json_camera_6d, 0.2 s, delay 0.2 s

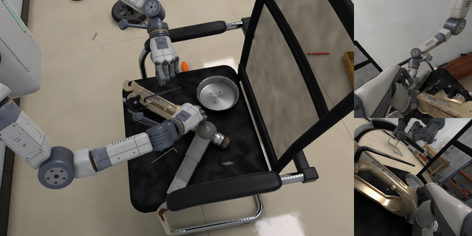R 42 12 938, 23 29 93, 53 -84 13, 35, tips 14 21 124, 20 73 125, 4 69 126, -12 65 121, -27 68 109. L -50 -108 877, 4 85 52, -26 -50 83, 10, tips 17 -29 106, 18 -64 108, 6 -43 74, -10 -40 66, -21 -39 60. Camera 1312, -7 -49 -87
{"right": {"position": [0.042, 0.012, 0.938], "rotation": [-0.817, -0.461, 0.345, 0.529, -0.838, 0.131], "gripper": 0.035, "thumb": [0.014, 0.021, 0.124], "index": [0.020, 0.073, 0.125], "middle": [0.004, 0.069, 0.126], "ring": [-0.012, 0.065, 0.121], "little": [-0.027, 0.068, 0.109]}, "left": {"position": [-0.050, -0.108, 0.877], "rotation": [-0.965, 0.168, -0.201, -0.259, -0.499, 0.827], "gripper": 0.010, "thumb": [0.017, -0.029, 0.106], "index": [0.018, -0.064, 0.108], "middle": [0.006, -0.043, 0.074], "ring": [-0.010, -0.040, 0.066], "little": [-0.021, -0.039, 0.060]}}

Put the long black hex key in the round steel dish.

{"right": {"position": [0.038, 0.014, 0.946], "rotation": [-0.818, -0.470, 0.332, 0.534, -0.835, 0.133], "gripper": 0.020, "thumb": [0.024, 0.050, 0.116], "index": [0.020, 0.058, 0.122], "middle": [0.005, 0.060, 0.122], "ring": [-0.012, 0.062, 0.121], "little": [-0.027, 0.067, 0.109]}, "left": {"position": [-0.050, -0.103, 0.887], "rotation": [-0.965, 0.169, -0.202, -0.260, -0.500, 0.826], "gripper": 0.010, "thumb": [0.017, -0.029, 0.106], "index": [0.018, -0.064, 0.108], "middle": [0.006, -0.043, 0.074], "ring": [-0.010, -0.040, 0.066], "little": [-0.021, -0.039, 0.060]}}
